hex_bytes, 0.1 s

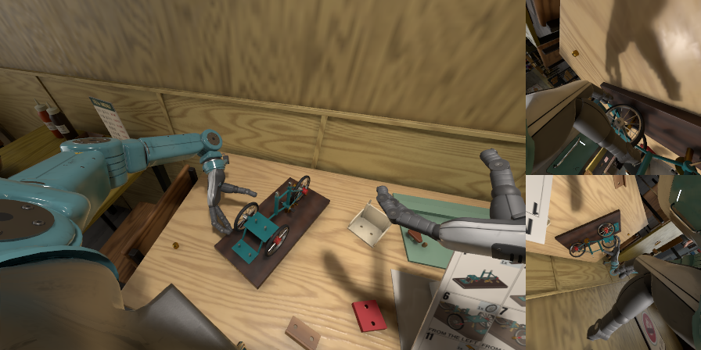R 233 213 208, -1 3 100, -81 59 -3, 96, tips 15 -16 121, 21 110 122, 4 110 123. L -63 514 366, 82 34 -46, 58 -48 66, 96, tips 17 16 121, 21 -106 124, 4 -109 124. Base. Head 36 45. Camera 583, 0 70 71, 100 0 0

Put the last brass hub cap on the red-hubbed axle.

80080080080080080001980080080080080080080080080081B7FA7A6800800800008800800800800800800800800800800800800800800
